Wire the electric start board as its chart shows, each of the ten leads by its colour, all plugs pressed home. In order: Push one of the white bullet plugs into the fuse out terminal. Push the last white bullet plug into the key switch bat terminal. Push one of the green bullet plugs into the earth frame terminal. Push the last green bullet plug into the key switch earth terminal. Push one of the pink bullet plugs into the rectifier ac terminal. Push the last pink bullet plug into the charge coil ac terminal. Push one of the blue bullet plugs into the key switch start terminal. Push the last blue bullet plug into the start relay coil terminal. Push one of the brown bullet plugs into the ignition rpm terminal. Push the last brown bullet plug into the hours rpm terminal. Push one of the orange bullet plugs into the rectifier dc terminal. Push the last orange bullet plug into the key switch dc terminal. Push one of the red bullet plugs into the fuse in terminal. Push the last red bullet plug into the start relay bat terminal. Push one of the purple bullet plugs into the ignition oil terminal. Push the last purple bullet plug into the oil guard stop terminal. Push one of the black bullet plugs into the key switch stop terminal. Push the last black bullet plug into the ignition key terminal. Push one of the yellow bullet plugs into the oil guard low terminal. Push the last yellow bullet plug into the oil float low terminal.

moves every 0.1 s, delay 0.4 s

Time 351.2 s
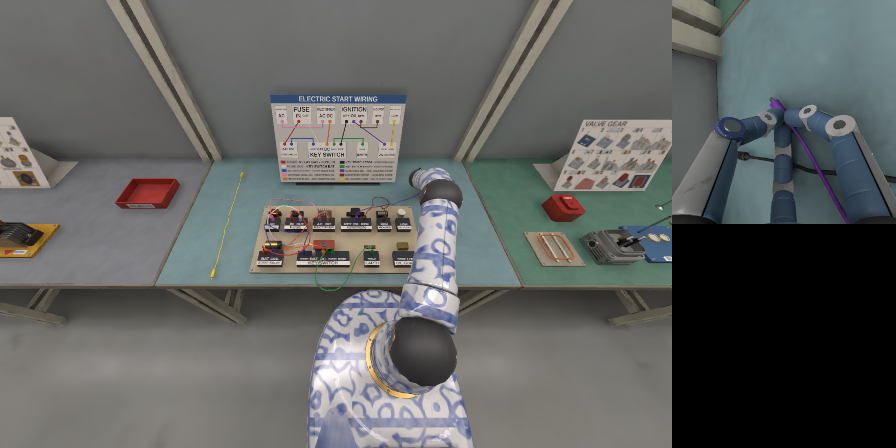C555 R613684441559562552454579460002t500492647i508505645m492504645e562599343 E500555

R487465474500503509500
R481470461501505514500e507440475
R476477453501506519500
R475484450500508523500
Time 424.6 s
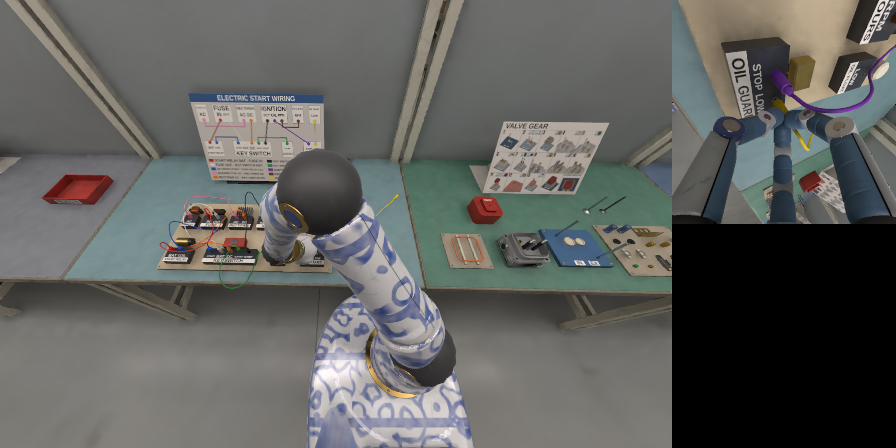C555 R479669343527585545544448573002t500491647i506505644m491504644e492543295 E500555

Rm510496495
R500507501
R501504502
R501500502
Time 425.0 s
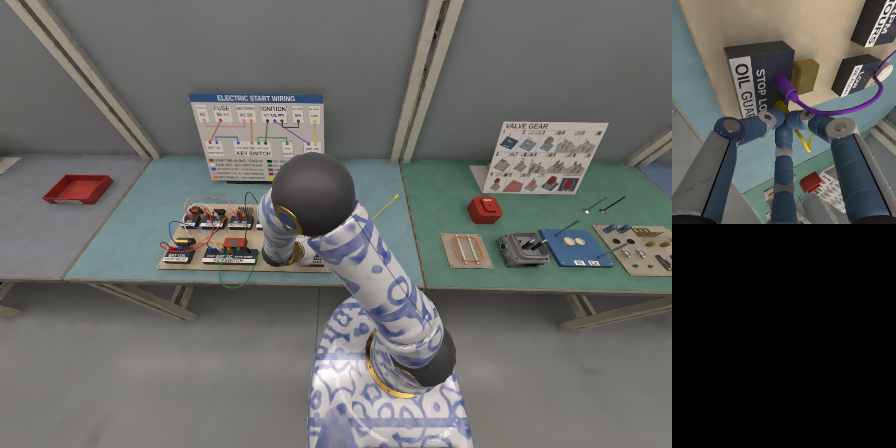C555 R478671343527585545544448573003t500492647i507507644m491506644e491544295 E500555

R501496502
R501493502
R501494501i489497494
hold
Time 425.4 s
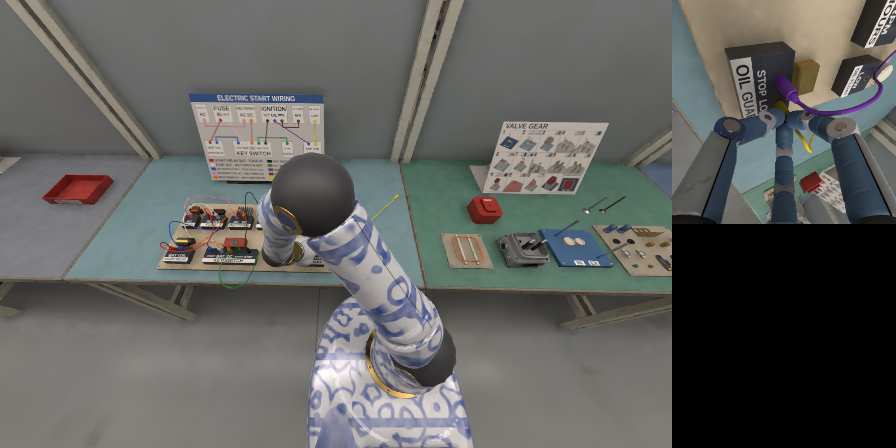C555 R479670343527585545544448573001t500492647i506505644m491504644e492544295 E500555

Ri488497493m510498495
Ri487497492
Ri506504501m494504500
Ri509505501m492505500
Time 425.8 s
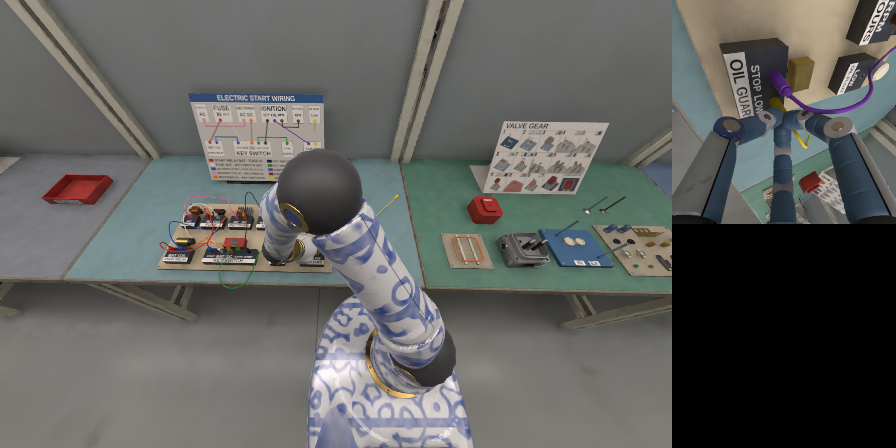C555 R479669344526586544544449574000t500491647i505504643m492503644e493543295 E500555

Ri509505500m492505499
Ri506503503m497503502
Ri501500503m501500503
Rm503499503
Ri498498501m503499501
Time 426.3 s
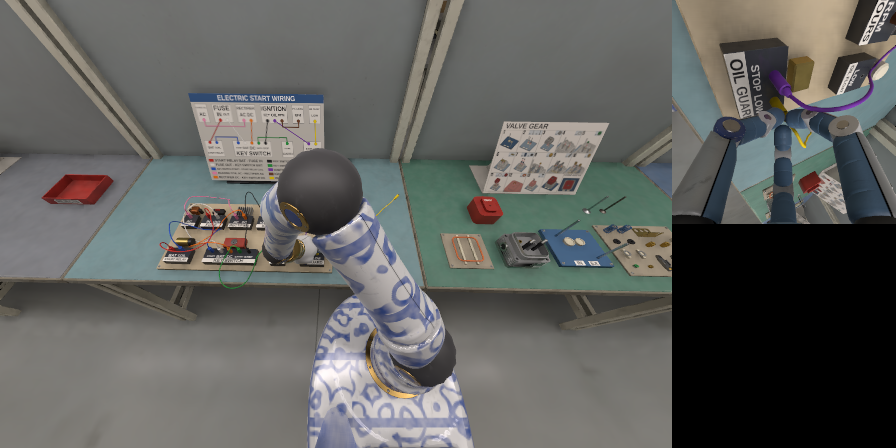C555 R479669344526586544544448574009t500492647i511508644m486507643e493543295 E500555

hold
hold
hold
R500496499
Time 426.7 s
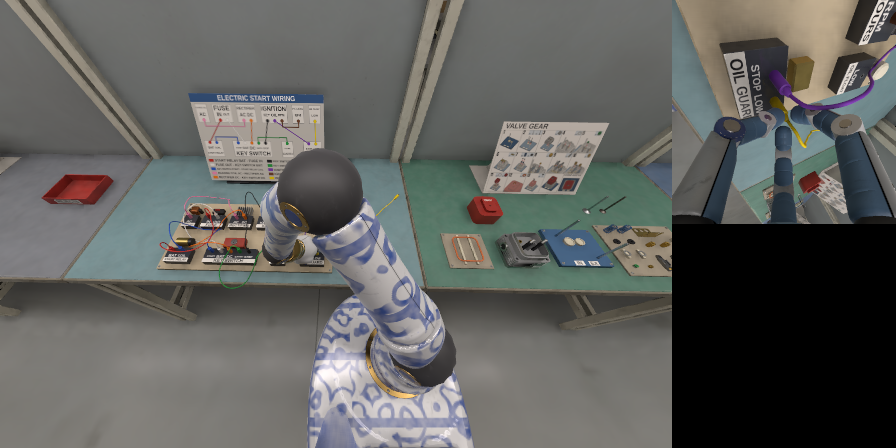C555 R479669344526586544544448574009t500492647i513508647m488507647e493543295 E500555

R499491498
R499483496
R500477497500499499500
R507474507497492495500
R516475518494483491500
R521480524492476486500
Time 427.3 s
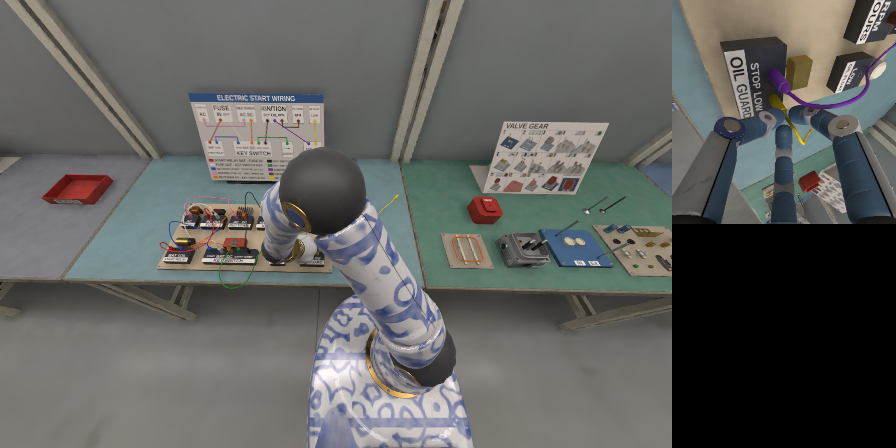C555 R479666343526586544544448573008t500492647i512507647m488507646e496540293 E500555

R521486524491472483500
R520490523490469482500
R518491521490468482500
R517491520490468482500
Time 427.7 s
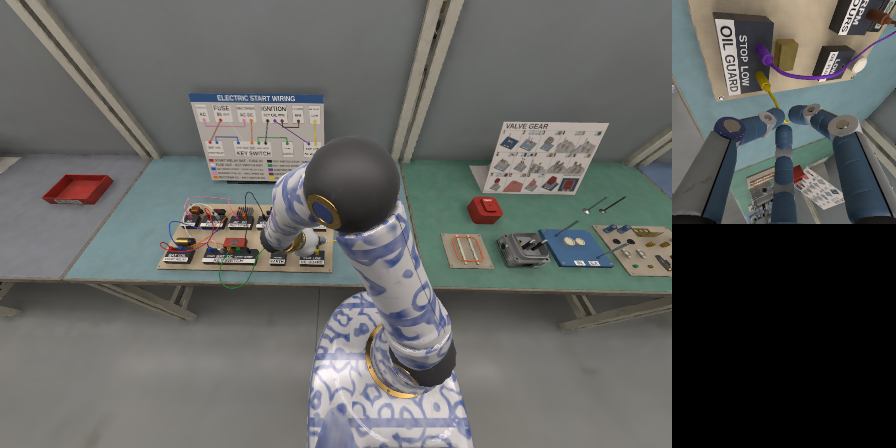C555 R484655349527586544520450584008t500492647i512507647m488507646e505535292 E500555

R516492519489469482500
R516492518489469482500
R515492517489469482500
R515492517489469482500
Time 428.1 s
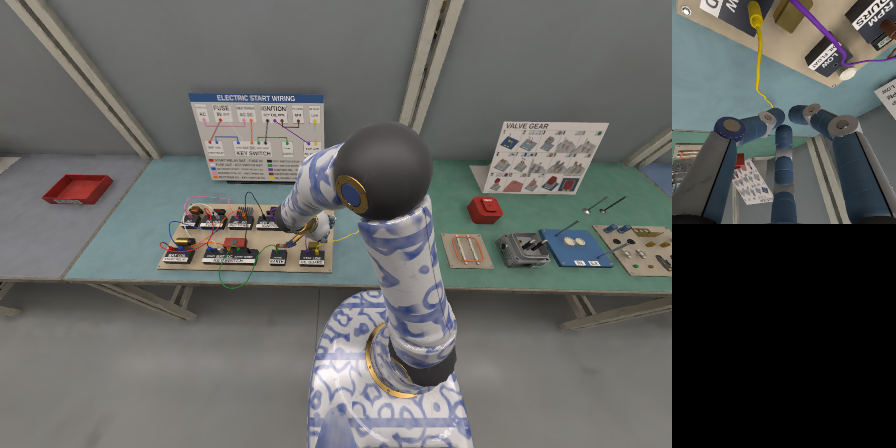C555 R492651358529585544467465588008t500492647i512507647m488507646e511534295 E500555

R515492518488468481500
R515492518488468481500
R515492517488469482500
R515493517488469482500
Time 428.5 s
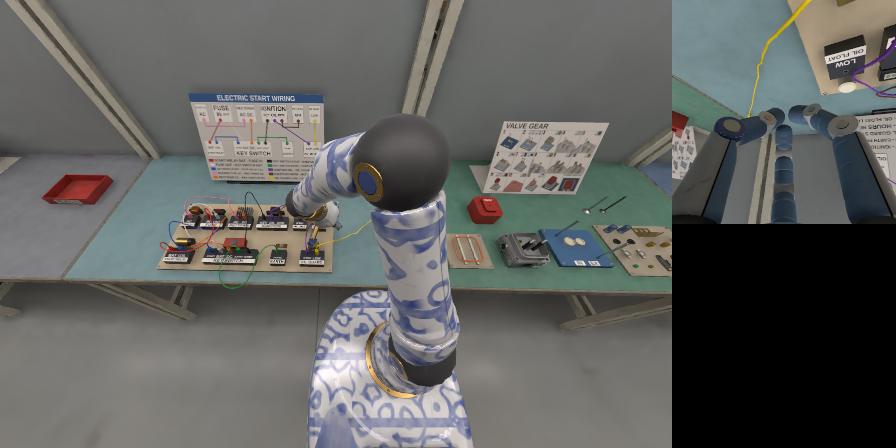C555 R498648365531584544430489570008t500492647i512507647m488507646e515534297 E500555

R515492518488469482500
R516492518488470482500
R517491519488470482500
R518491520487469482500
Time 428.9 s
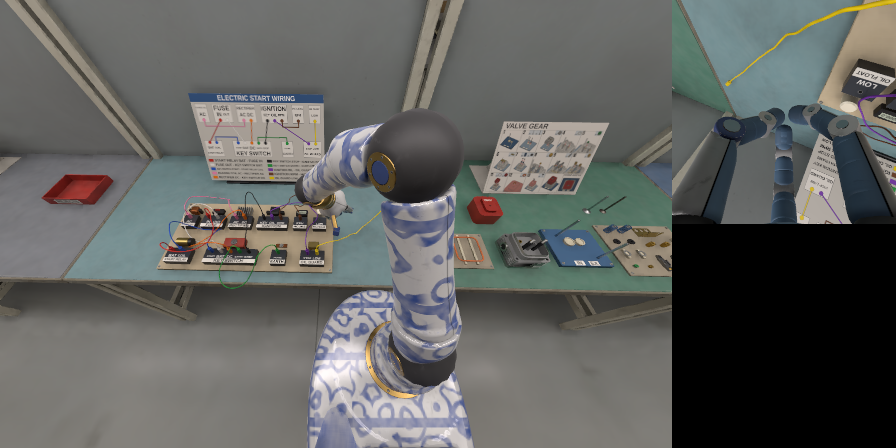C555 R505644373533584543406525524008t500492647i512507647m488507646e520535300 E500555

R518490522487470483500
R519490523488472484500
R519490521490476485500
R515492516493483489500
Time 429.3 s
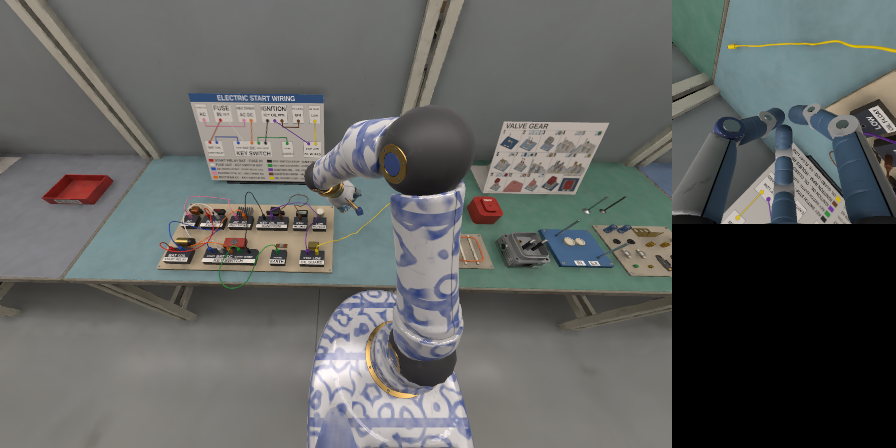C555 R511641380536583543414547482008t500492647i512507647m488507646e524535303 E500555

R510495511496489494500
R505497506498495497500
hold
R500500500500500500500
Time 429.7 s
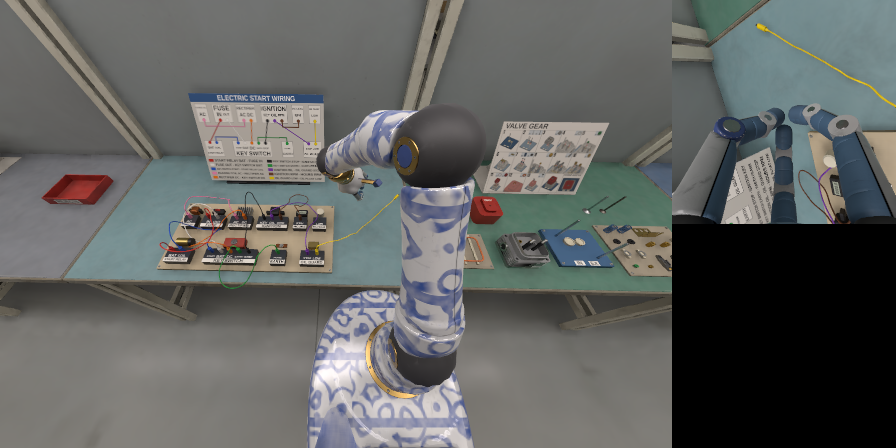C555 R520637390538582543442557442008t500492647i512507647m488507646e528536306 E500555

hold
hold
R504504502
R510509505501500499500
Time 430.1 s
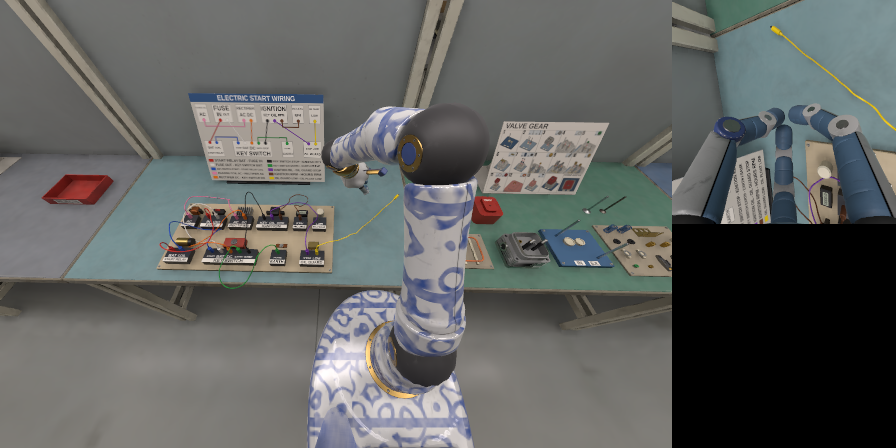C555 R521636392538582543446557438008t500492647i512507647m488507646e528537307 E500555

R519519510502500498500
R527527515504500496500
R535534519507501494500
R538537520508501493500
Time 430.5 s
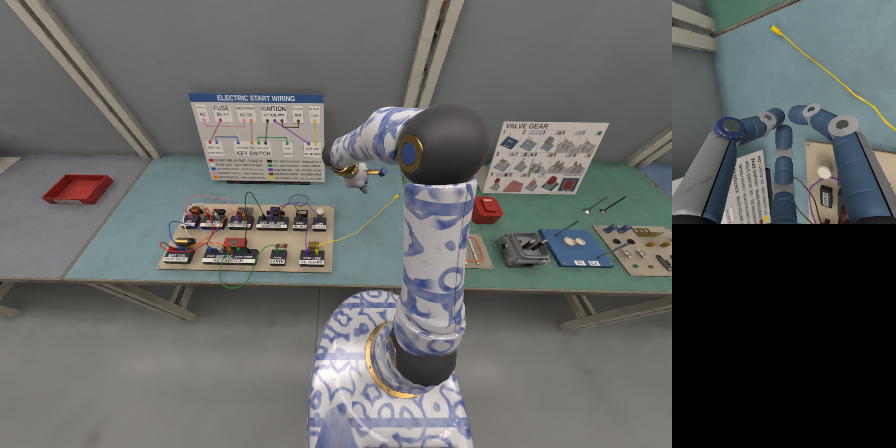C555 R522637393538582543446557438008t500492647i512507647m488507646e529537308 E500555

R539539520509501492500e495527531
R538539520510501492500e497531532
R536540519509501493500
R531540516507500494500
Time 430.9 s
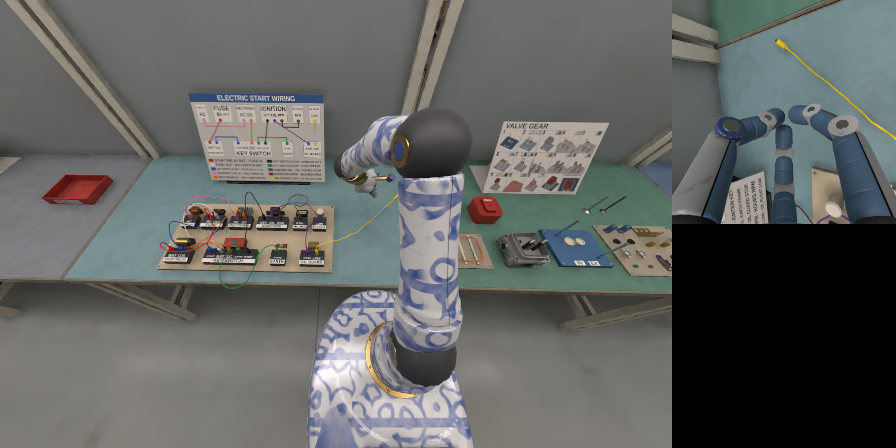C555 R537652401545575549450566444008t500492647i512507647m488507646e527545318 E500555

R520535511505500496500
R510528505
R504519502
R501512500
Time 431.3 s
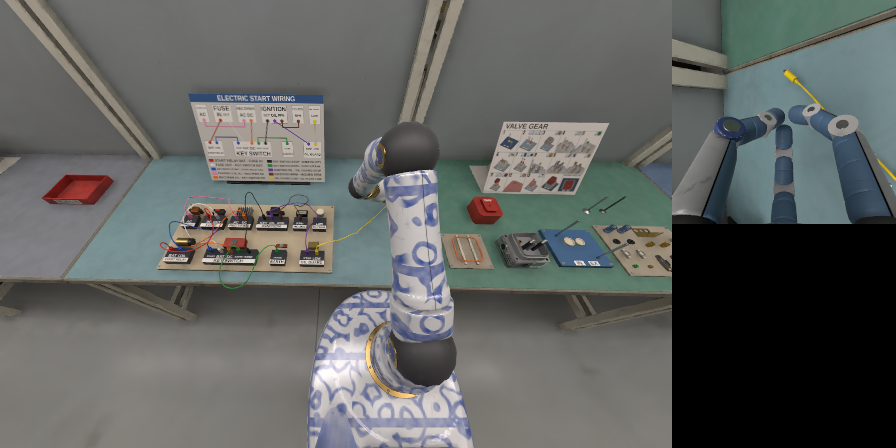C555 R551667408552565556456576452008t500492647i512507647m488507646e526559331 E500555

hold
hold
hold
R501501502
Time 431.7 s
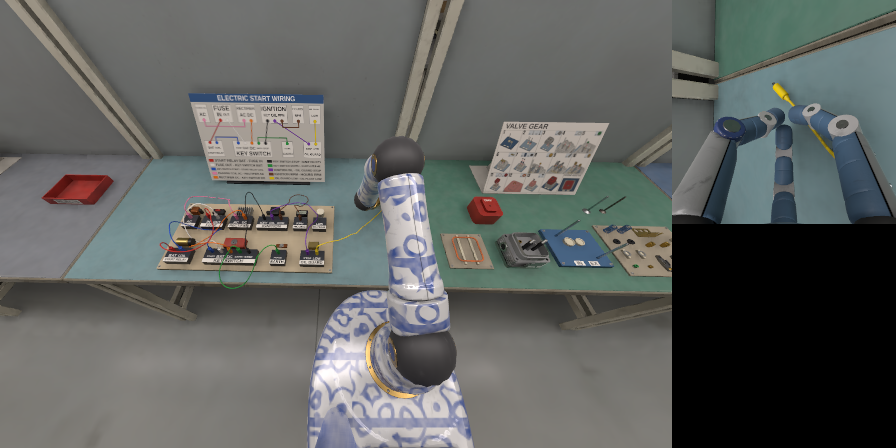C555 R555677410554562557458579455008t500492647i512507647m488507646e526567336 E500555

R503502504
R506503507500499500500
R509505509
R511506512501499500500
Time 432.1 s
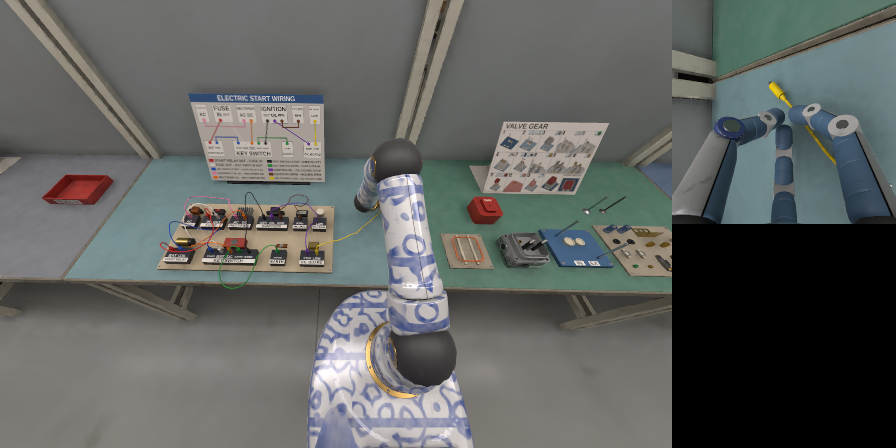C555 R555678411553562558458579455008t500492647i512507647m488507646e526567336 E500555

R512506514501499500500
R510507513500499500500
R508508511500499500500
R506509506
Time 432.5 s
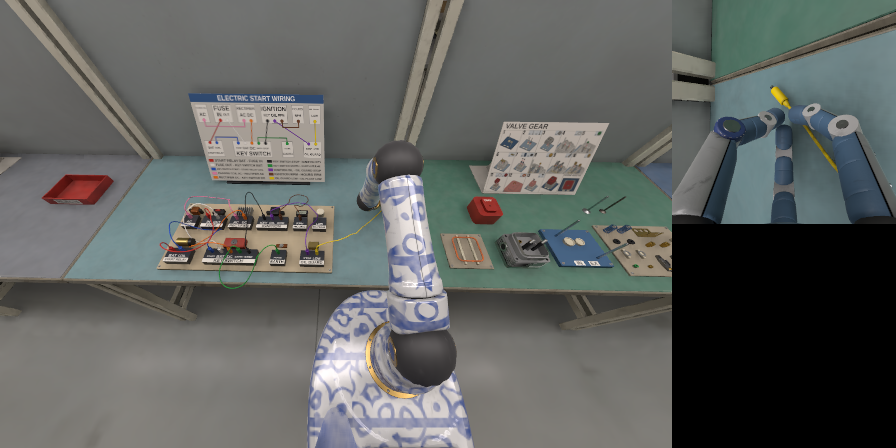C555 R559680415553561559459579455008t500492647i512507647m488507646e528570338 E500555

R504508503
R502506501
R501504501m500501501
Ri501504501m500503502
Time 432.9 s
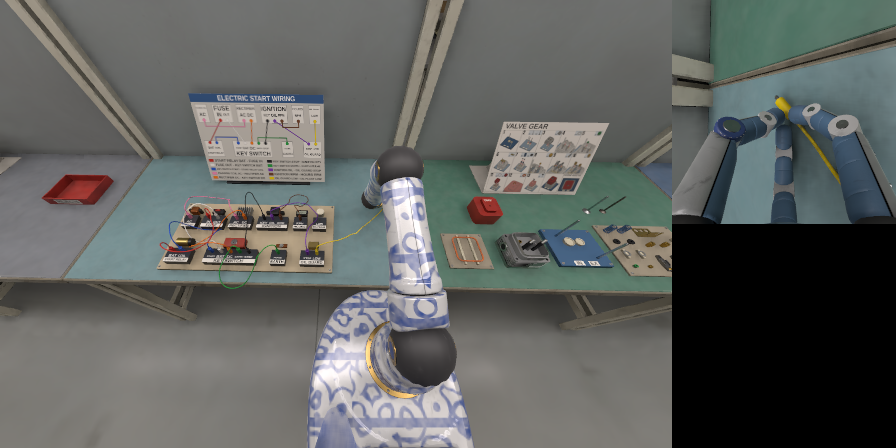C555 R562684419552561559459579454008t500492647i512507647m488507646e530575340 E500555

Ri501506502m499506503
Rt500501499i501509502m498508503
Rt500502499i502511503m498510503
Ri502512503m497512502
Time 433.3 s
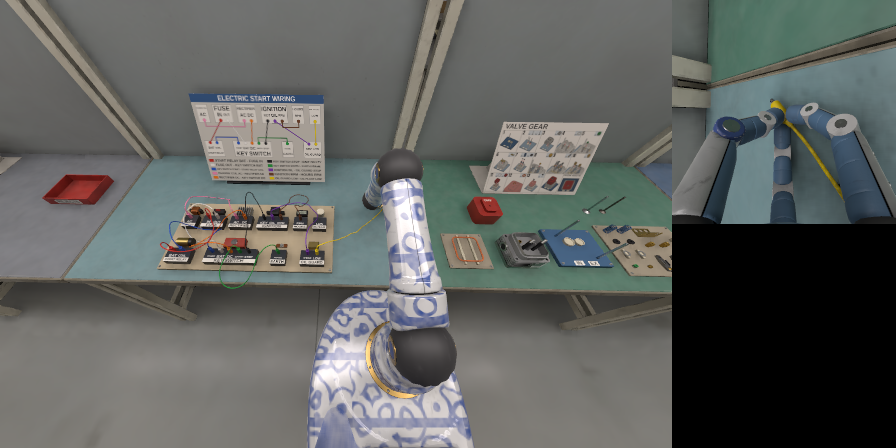C555 R562685420552561559459579454006t500491647i511504646m489504646e531576341 E500555

hold
R500505500t500499501i491495497m509495496
Ri484490490m516490490
Ri485492490
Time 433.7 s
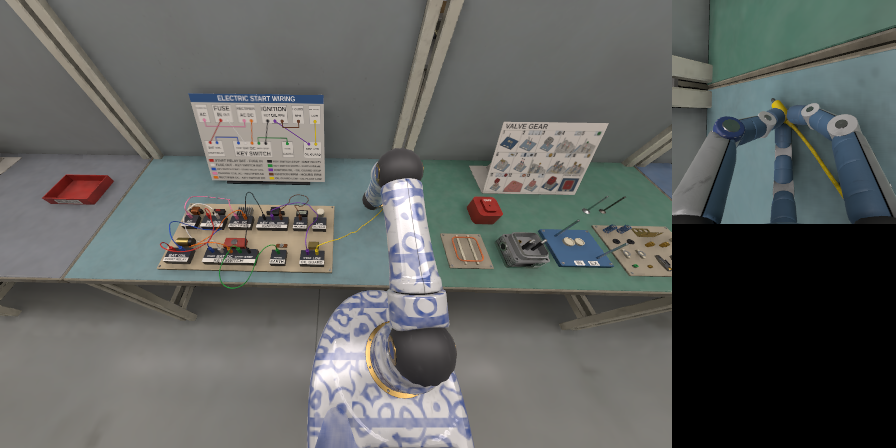C555 R563684420552561560459579455006t500493646i511506646m489506647e531576341 E500555

Rt500501499i487496492m512496492
Rt500503498m513498493
Rt500506497
Rt500507496
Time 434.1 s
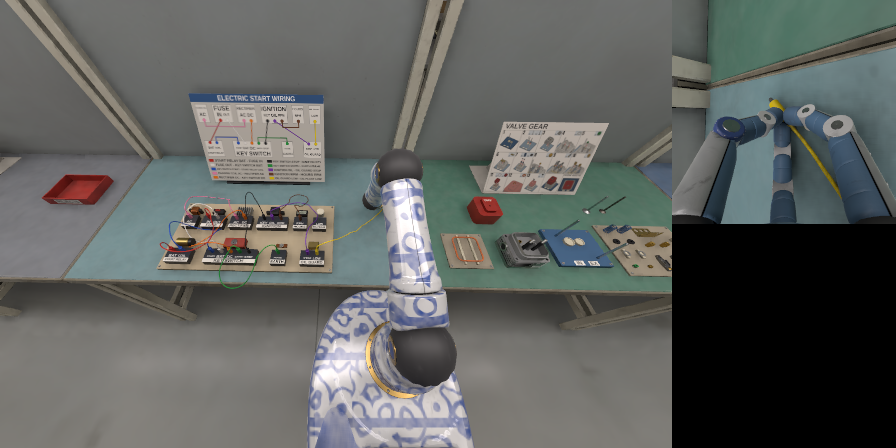C555 R562685420552561559459579454002t500490648i508502645m491502645e530577341 E500555

hold
hold
hold
R500498500
R500493499
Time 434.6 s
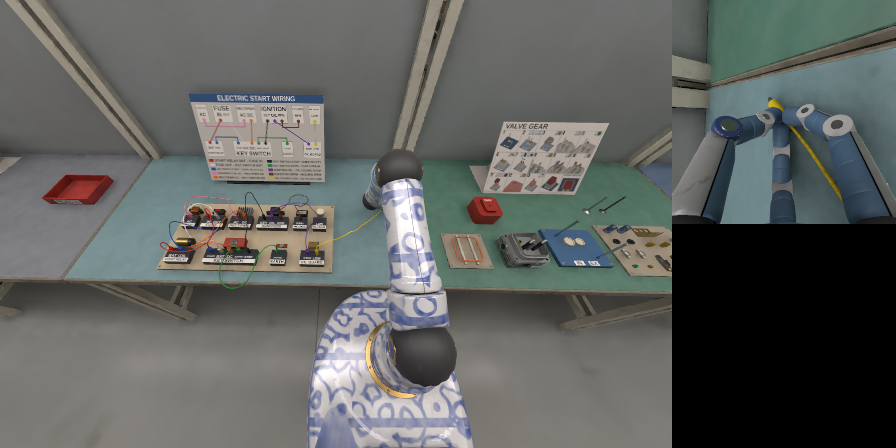C555 R563685420552561559459579455002t500491646i508502645m491502645e530577341 E500555

R499483499
R497474498500500501500t500501501
R488467494501502505500
R477463488502504511500t500502502
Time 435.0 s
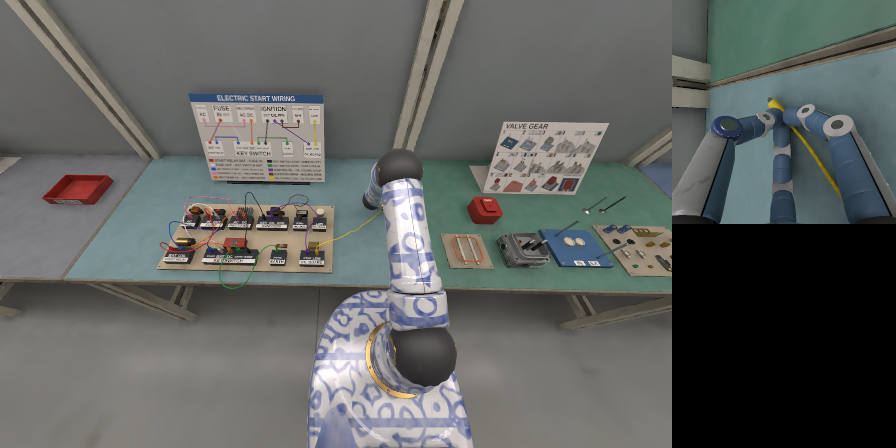C555 R562684419552561559459579454001t500491646i508503645m492503645e530575340 E500555

R466468482502507519500t500503501
R459476479502511526500t500504499
R458484478501513529500t500503498
R458488478500514531500
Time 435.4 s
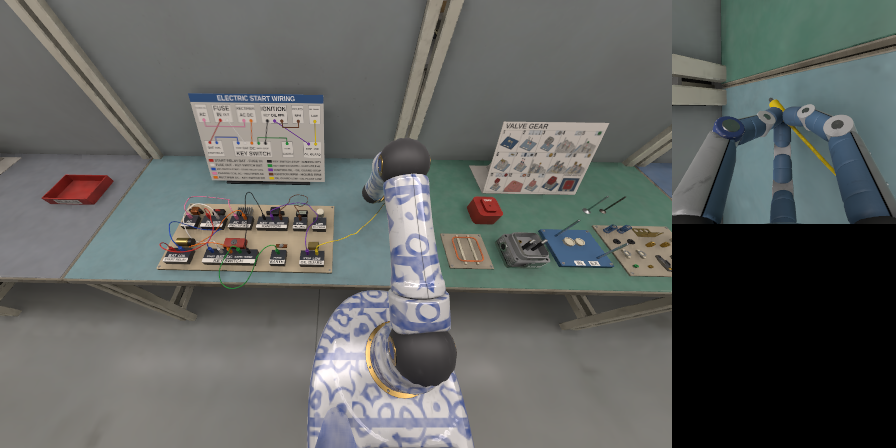C555 R557671417549564559452576457002t500491648i508503645m492503645e530563334 E500555

R459491479499515532500t500500498
R460493480497516532500e520486486
R460494480496517532500e526490488
R461494480494518532500e529494491
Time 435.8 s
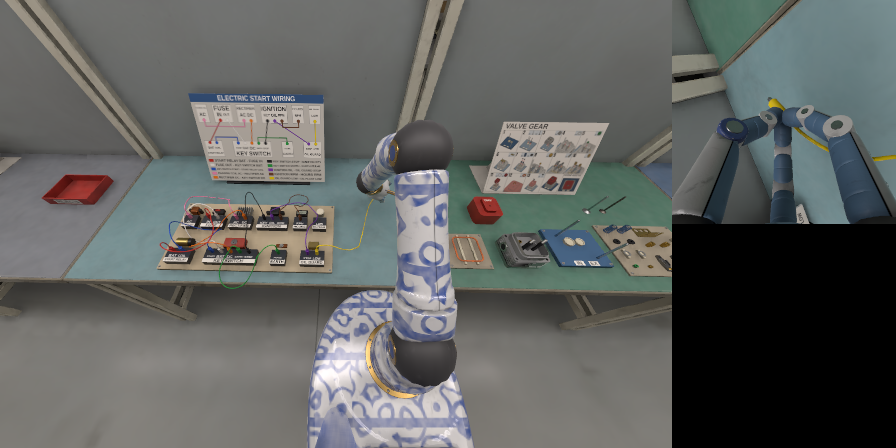C555 R539663407530579554419551470000t500491648i507502644m493503645e532550324 E500555

R462494480492518531500e531498494
R461494481491518531500i488498494e533502496
R460494480490518529500e533505499
R458494478488517529500e531508501
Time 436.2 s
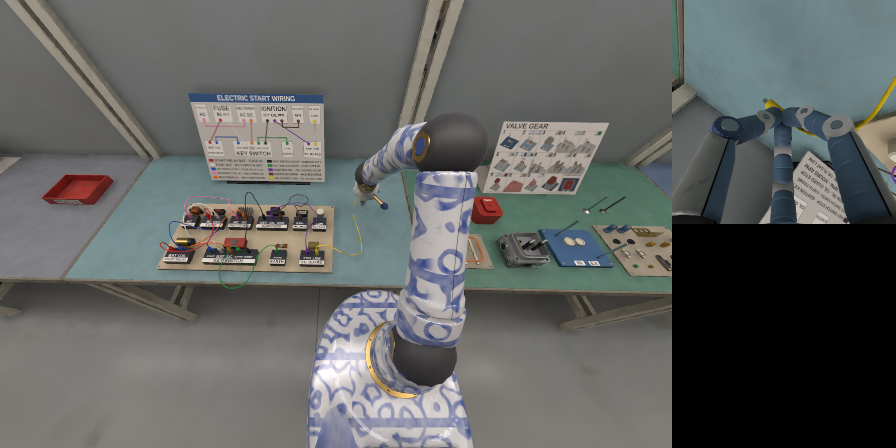C555 R522661398504589545401508492001t500490647i507501644m493503644e541545318 E500555

R456494478487516527500e526509503
R454495477487515525500e520511505
R457500479489512519500e511510507
R465506483492508513500e502510509
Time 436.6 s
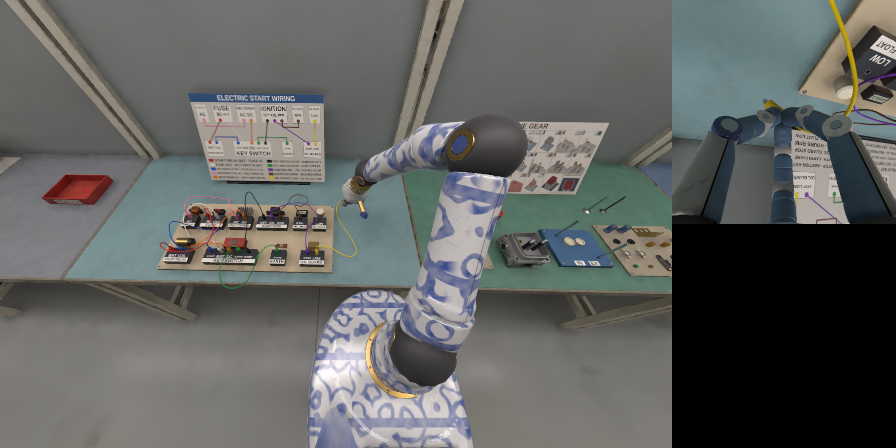C555 R504658389477591535407468520001t500490647i507501644m493503644e552546317 E500555

R478509489496504508500e499508509
R491509495e499506506
R499505498e500503503
R500502500e501502501
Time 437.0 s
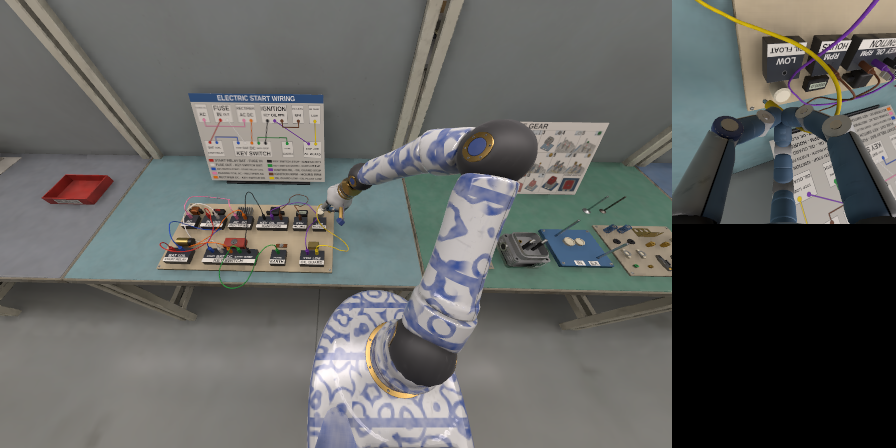C555 R485658380457586527425449543001t500490647i507501644m493503644e555549319 E500555

Re501501501
hold
hold
R498503499500500501500
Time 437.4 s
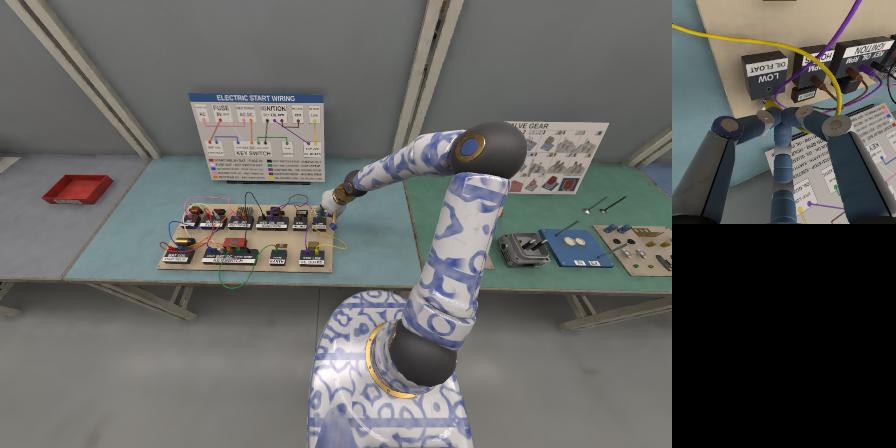C555 R484660379456586527426448544001t500490647i507501644m493503644e555550321 E500555

R495507499500500502500
R493510499500500502500
R492510499501500502500
R494508501
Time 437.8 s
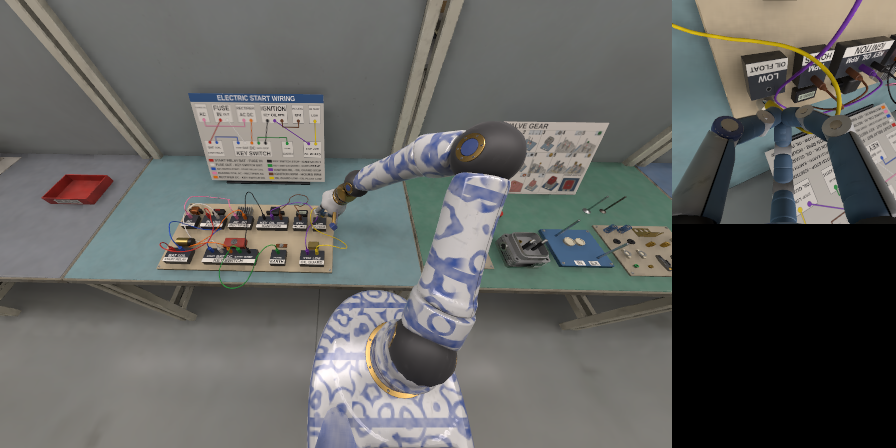C555 R483661379455585527427447544001t500490647i507501644m493503644e555551322 E500555

R497505503
R499504504
R499504504
R499504504
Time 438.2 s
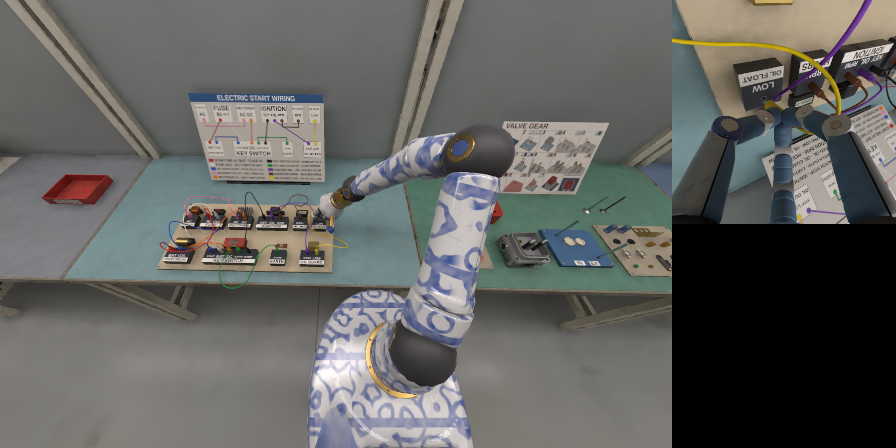C555 R481665379453584528428446543001t500490647i507501644m493503644e553553324 E500555

R499504504
R499504505
R499504504
R502503502500500499500
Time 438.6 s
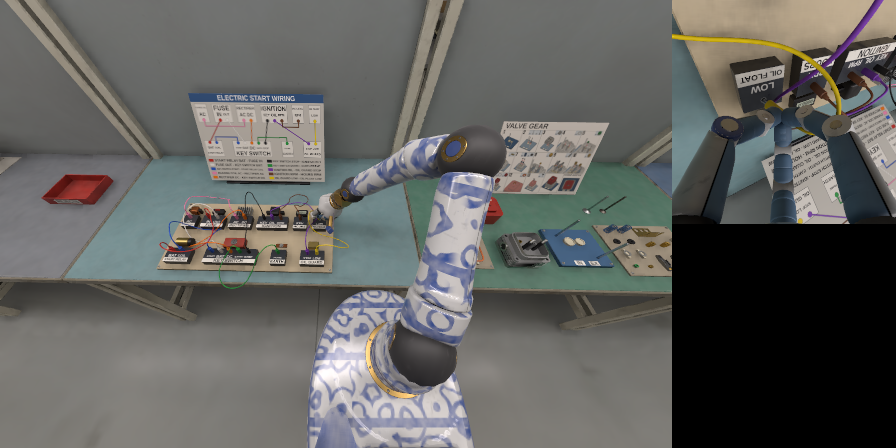C555 R480666381453584528428446543001t500490647i507501644m493503644e552555326 E500555

R506501499499500498500
R508501498
R508502498499500498500
hold
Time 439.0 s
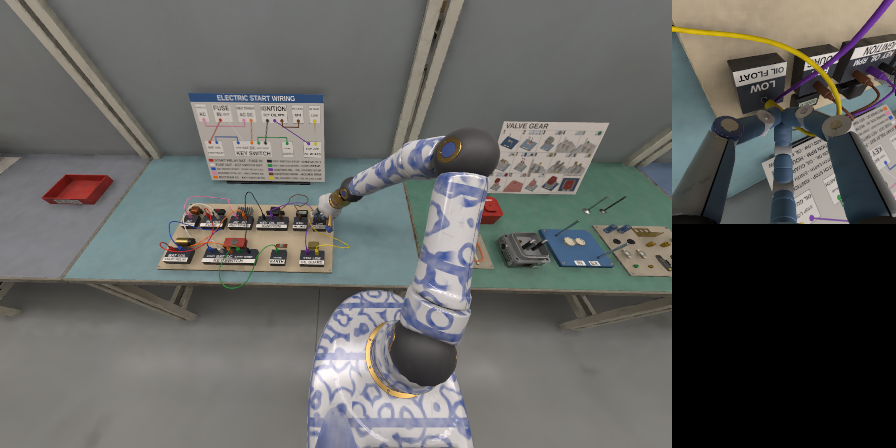C555 R480668383454584528428446543001t500490647i507501644m493503644e551556327 E500555

R502501499499500499500
R501501500
hold
R500502500
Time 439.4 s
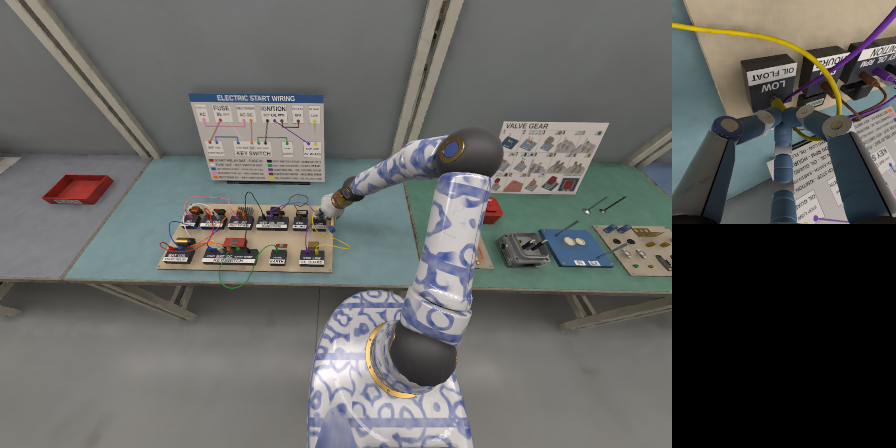C555 R483668382455585527427448544001t500490647i508502645m493503644e552556327 E500555

R500505500
R501507501
R501508501
R501508500
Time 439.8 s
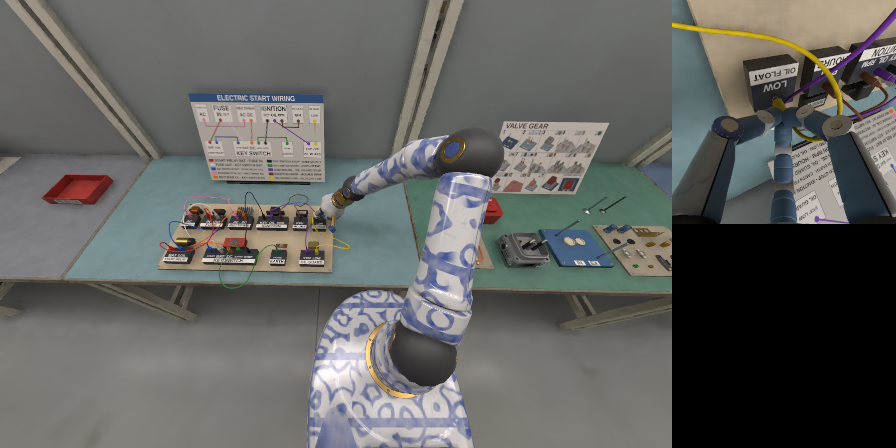C555 R483668382455586526427448544001t500490647i508502645m493503644e553556327 E500555

R501509499
R501509499
hold
Rt500501500
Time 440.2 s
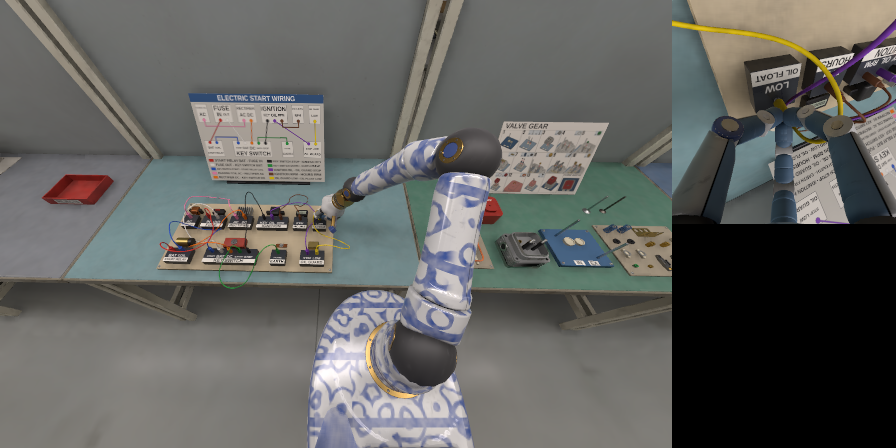C555 R483670382455585527427448544001t500491647i508503645m492504645e552557328 E500555

R500502500i488495493
R500498501
R499495501
R499492501
hold
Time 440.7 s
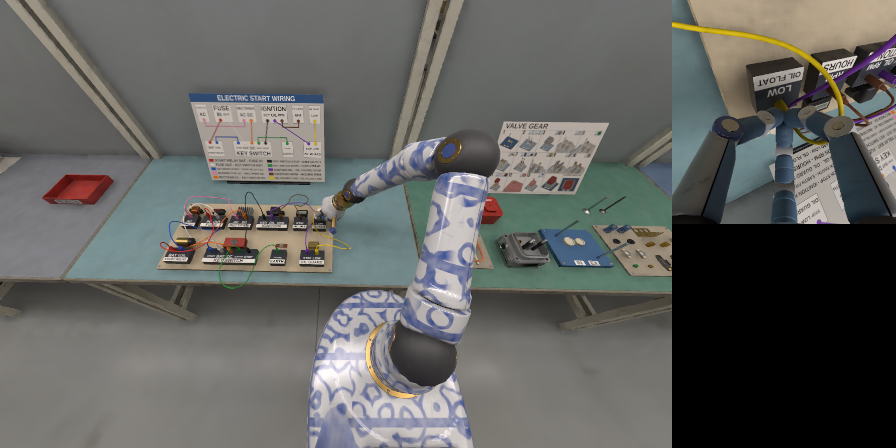C555 R483671382455585527427448544002t500491647i508504645m492505645e552557328 E500555

hold
Ri489496493
hold
Rm510497494
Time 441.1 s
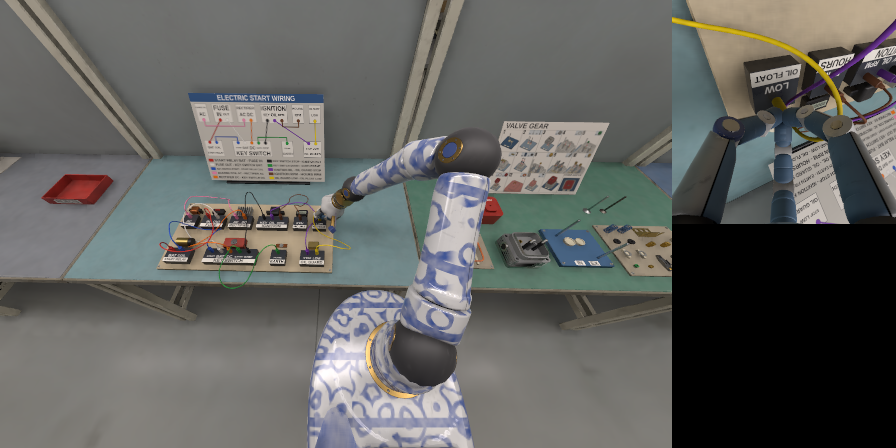C555 R483668382456586526426449544000t500491647i506502644m495503644e552556327 E500555

hold
Ri506505503m494504503
hold
hold
Rm497502501
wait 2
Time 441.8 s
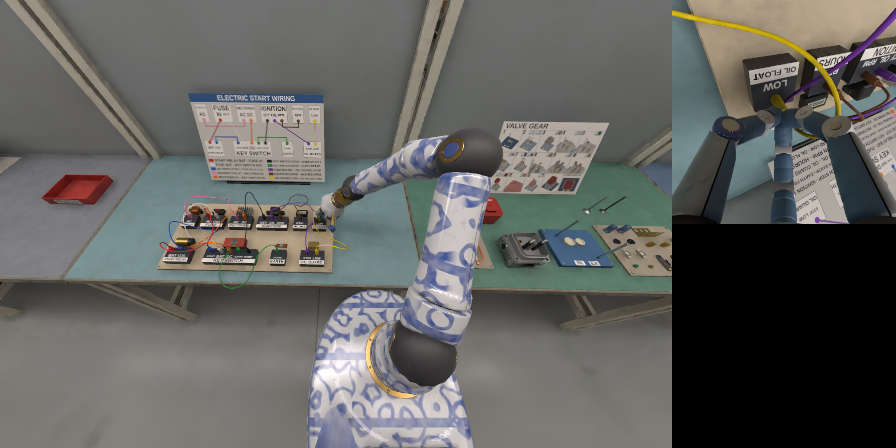C555 R483668382456586526426449544003t500491647i509504645m491505645e552556327 E500555

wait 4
R501496499
R502491498
R504482496
R505474494
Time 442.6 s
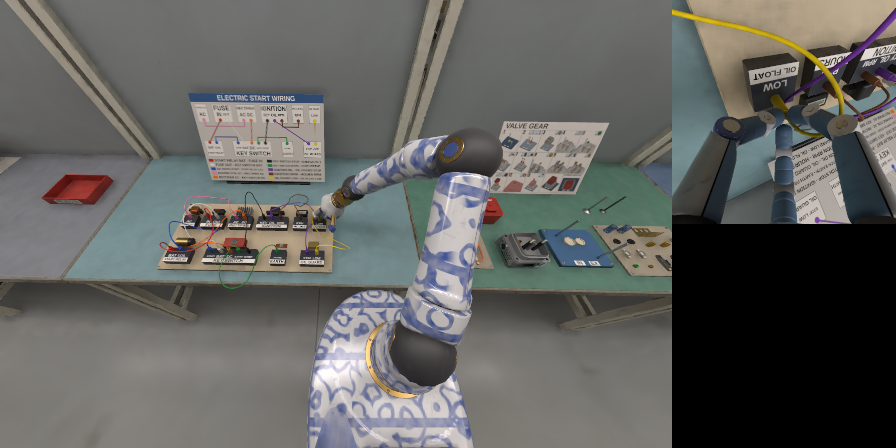C555 R483668382456586526426449544007t500492647i512506646m488507646e552556327 E500555

R498462490499498496500
R489454487497496491500
R479448485494493486500
R474446484492491482500
